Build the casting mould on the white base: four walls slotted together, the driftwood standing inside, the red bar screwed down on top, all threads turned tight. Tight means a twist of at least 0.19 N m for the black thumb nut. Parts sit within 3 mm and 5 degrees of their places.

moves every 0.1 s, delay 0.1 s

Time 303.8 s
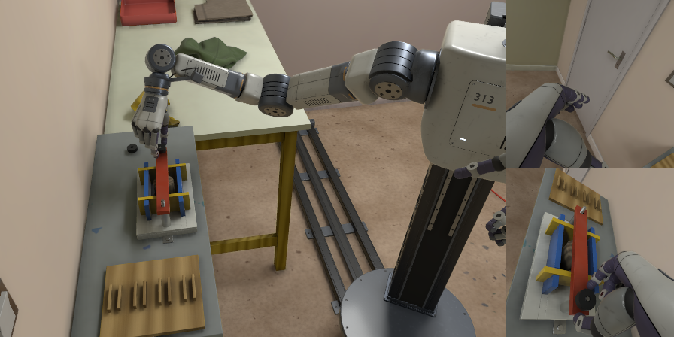C541 R445681480500600500477500403022t515521624i515573625m506543574r490540566l478539560e522662511 L586617366417556496497502600096t515512623i521394624m504394625r487393622l472396602e683610339

R501499505t500502500i500499500m500500501r501500500l501500500
R496500507t500506499i500493499m500500499r500500499l501500499
R491500510t500510498i501487498m500500497r500500497l500500497
R491500514t501512497i502484497l501500497
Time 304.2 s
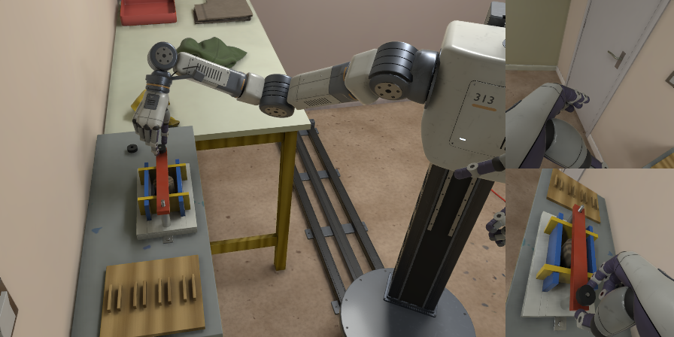C541 R445681482500600499475499403017t516527624i515574625m506543573r490540565l479539559e522662512 L586617365417556496497502600096t515512623i521394624m504394625r487393622l472396602e683610339

R495501518t499493501i500498500m500500502r500500502l500500502
R503500520i500499500m500500502r500500502l500500502
R510500518t499489502m500500502r500500502
R516499512i501496500m500500502r500500501l500500501
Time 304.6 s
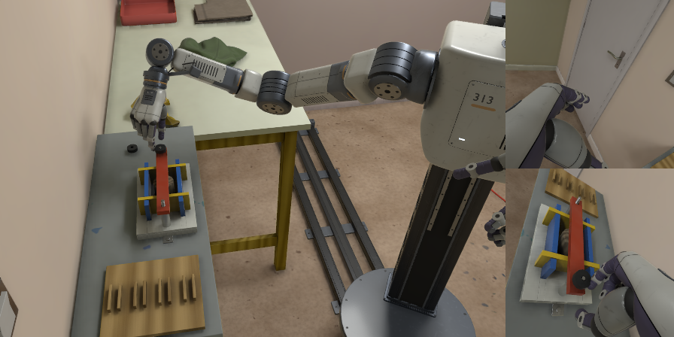C541 R443681488500600499474499403020t515524624i514575625m506543573r490540565l479539559e521660512 L586617366418556496497503600096t515512623i521394624m504394625r487393622l472396602e683610339

R519500505i502495500
R520501497
R517501491
R511501485
